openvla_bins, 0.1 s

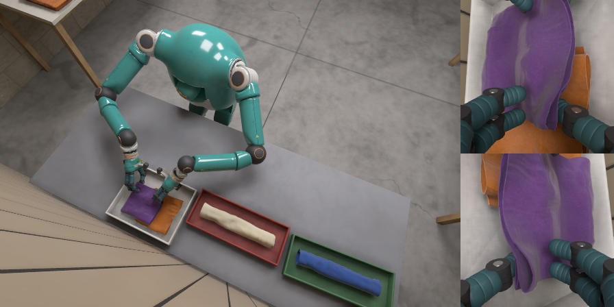R -422 155 1099, 6 93 36, -32 35 -88, 21, tips 0 -20 146, 12 18 147, -12 18 147. L -315 194 1074, -60 64 48, 32 -35 88, 21, tips 0 20 145, 12 -18 146, -12 -18 146. Base. Camera 1116, 2 -42 -91

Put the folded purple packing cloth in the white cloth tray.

128 126 129 131 128 128 43 128 128 128 128 128 128 128 128 128 129 127 129 131 128 128 42 128 128 128 128 128 128 128 128 128 128 128 128
